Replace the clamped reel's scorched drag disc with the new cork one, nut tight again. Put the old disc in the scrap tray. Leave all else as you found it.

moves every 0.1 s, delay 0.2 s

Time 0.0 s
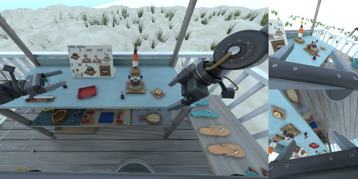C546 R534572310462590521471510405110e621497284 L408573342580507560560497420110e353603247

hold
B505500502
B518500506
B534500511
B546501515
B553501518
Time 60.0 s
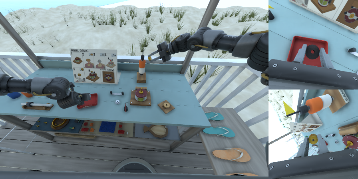C546 R525578400425558532547581465026e604530317 L410631357486571569598500520040e365548301

L496511502
L493521504
L493527503
L497525501
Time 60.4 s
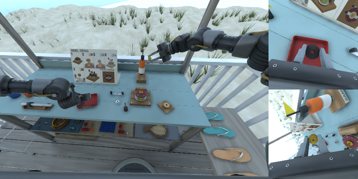C546 R525578400425558532547581465026e604530318 L409634358485571569598501520040e365549301

L499518500
L500511500
L501505500
L501503500500500500518
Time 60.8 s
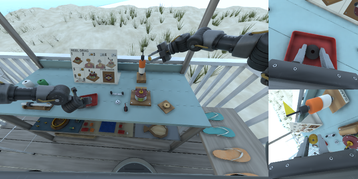C546 R526578400425558532547581465026e605530317 L408643358485571569598501520040e363557299

Le500499502
hold
hold
hold
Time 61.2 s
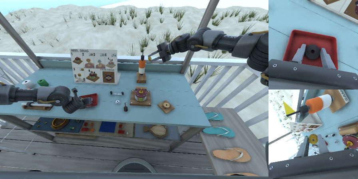C546 R525579400425558532547581465026e605530318 L408644359486571569598500520058e363558299

hold
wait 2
L500488500
L503475500500501500500e502482503
L515463501501504499500e506474506
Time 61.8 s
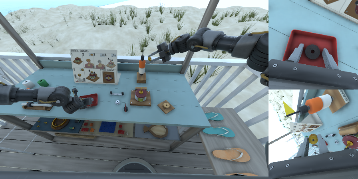C546 R526579400425558532547581465026e605530318 L408644358485571569598501520058e363558299

L528460501502507499500e513472514
L540461502502509500500e523471519
L548465501502511500500e530472525
L553473499502511500500e539475530
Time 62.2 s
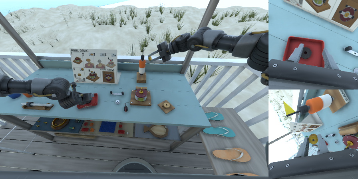C546 R526578400425558532547581465026e605529318 L415629359491570571599499514058e365549301

L556480496502510499503e545478531
L559487493502511499500e551480531
L560490492502511499500e554485529
L560495491502511500500e557488527
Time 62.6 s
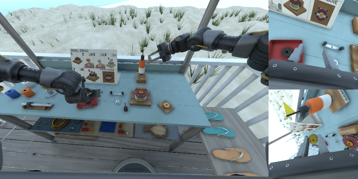C546 R526578400425558532547581465026e604530317 L439618358504567574600498497060e384537315

L561497490502511499500
L561499489502511499500
L560499489502510499500
L559499489502510499500
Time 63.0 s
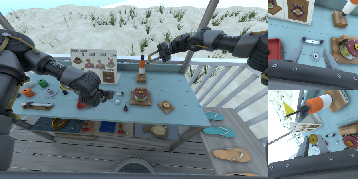C546 R525578400425558532547581465026e604530317 L461617355515565574599497483061e402534323

L560500488502510499500e557500508
L559500488502511500500e552501504
L560499488503511499503e546503502
L559499489503511499500e538507501
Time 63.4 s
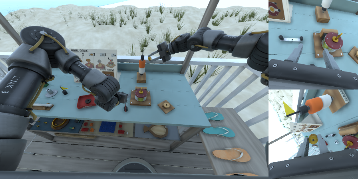C546 R525578400425558532547581465026e604530317 L488617350527563573594497467061e431533329

L560499488502512499500e534509500
L560500489502512499500
L560502490502513499500
L560505493503513499500
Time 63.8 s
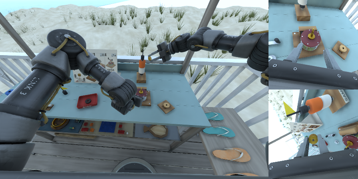C546 R525578400425558532547581465026e604530317 L512617346539560570588498453064e446536329

L558508496503513499500e514525502
L559513499503513498500e513524500
L557516502503513498500e514522499
L552519506502512498500e517520499
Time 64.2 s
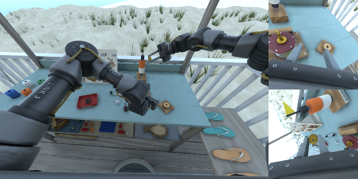C546 R526578400425558532547581465026e604529317 L533619344549558565580499440064e452543329

L546520508502511499500
L536517508502509499500
L524512506502506499500e508516497
L511506504e501513501
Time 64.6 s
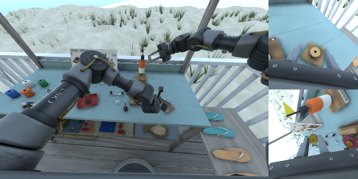C546 R525578400425558532547581465026e604529317 L555627346560555558569500428064e461553328

L503503502e499507501
hold
hold
hold
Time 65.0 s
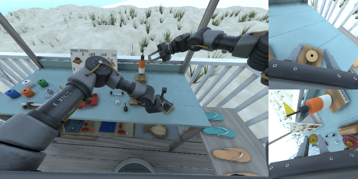C546 R526578400425558532547581465026e605530317 L558629347562554557568500426064e462556327

hold
hold
L499500500
L499500500
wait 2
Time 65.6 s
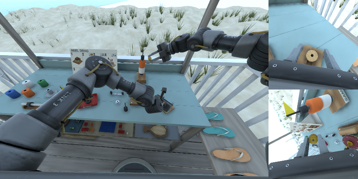C546 R526578400425558532547581465026e604530317 L558630347562554557567500426064e462556328

L503508500500500500497e499513501
L506517500500501500496e499525499
L506522500e500528498
L503520501e499523498
L500516500e498516499
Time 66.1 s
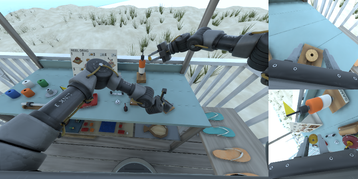C546 R526578400425558532547581465026e604529318 L559632348562554557567500426060e461561328

L499512499
L500506499
L500503499499500500497
L500501500499499500497
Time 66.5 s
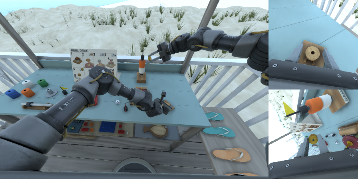C546 R526578400425558532547581465026e604530317 L559639348562554556567500426060e461568327

hold
hold
L500500500501500500479
hold
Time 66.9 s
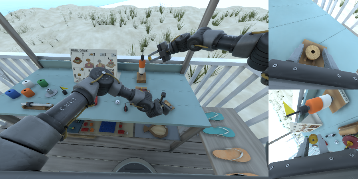C546 R526578400425558532547581465026e604529317 L559640347562555556567500426057e461568327

hold
hold
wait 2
L499488500
L498476501
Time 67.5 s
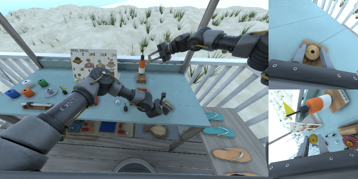C546 R526578400425558532547581465026e604529317 L559640348562554557567500426042e461568327

L494462503500497500500
L490455504500493500500
L487448506500491500500e495475503
L486447507500490500500e500472501
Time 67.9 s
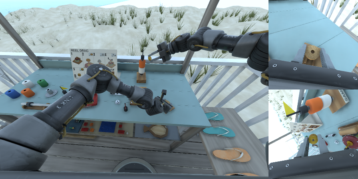C546 R525578400425558532547581465026e604529317 L558632348561554557568500427042e459564328

L483447508500489500500
L480449508500488501500
L472453512500488501500
L465460514500488500500e495459497
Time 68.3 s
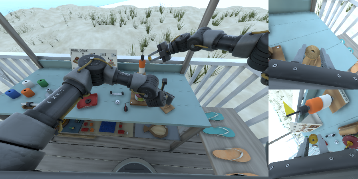C546 R526578400425558532547581465026e604530317 L553611350554554565577499436042e458554329

L456474518500488500500e487452496
L450486520500488501500e482453495
L448500521499488501500e479465496
L448510520499489500500e479482499
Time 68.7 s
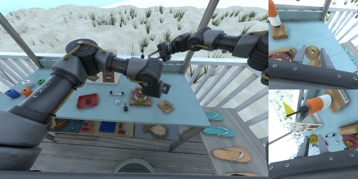C546 R525578400425558532547581465026e604529317 L537595357542554573587500451042e453534327

L455521517500490500500e482504504
L462528514500491501500e487516506
L474529510500493501500
L484523506500495500500
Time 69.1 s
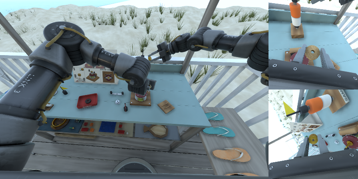C546 R526578400425558532547581465026e605530318 L518600364531554578593500464042e445533328

L493518503
L496515501
L499509500
hold
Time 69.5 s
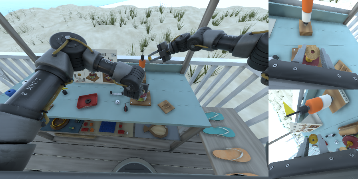C546 R525578400425558532547581465026e604529317 L512609366526555580595500469042e444539330

hold
hold
hold
hold
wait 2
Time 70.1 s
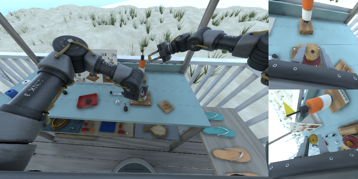C546 R526578400425558532547581465026e604529317 L512610366526554580595500469042e444539330

L501501499
L501503499
L500505500
L500506500
L500506500
L500506500
